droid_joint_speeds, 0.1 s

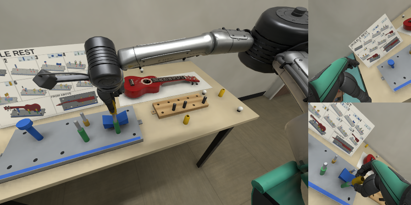R joints 114 31 -98 118 -114 83 -90, 461 -7 175, -1 -1 -100, 100 1 -1, 17, tips 15 29 124, 24 60 125, 6 62 125, -10 43 56, -22 42 51. L joints 4 90 36 109 89 -86 19, 448 419 325, 0 -1 -100, -100 0 0, 96, tips 15 12 123, 21 -106 124, 4 -106 125, -13 -107 122, -28 -104 102. Torso joints 237. Base. Head -20 36. Camera 140 -30 471, 68 -28 -68, -34 -94 5

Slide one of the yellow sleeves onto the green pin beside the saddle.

[-0.01, -0.06, -0.02, -0.06, 0.04, 0.03, -0.04, 0.98, 0.000, 0.000, 0.000, 0.000, 0.000, 0.000, 0.000, 0.000, 0.000, 0.000, 0.000, 0.000, 0.000, 0.000, 0.000, 0.00, 0.00, 0.00, 0.00, 0.00, 0.00, 0.00, 0.00, 0.000, 0.000, 0.000, 0.000, 0.000, 0.000, 0.000, 0.000, 0.000, 0.000, 0.000, 0.000, 0.000, 0.000, 0.000, 0.000, 0.000, 0.000, 0.00, 0.00, 0.00]
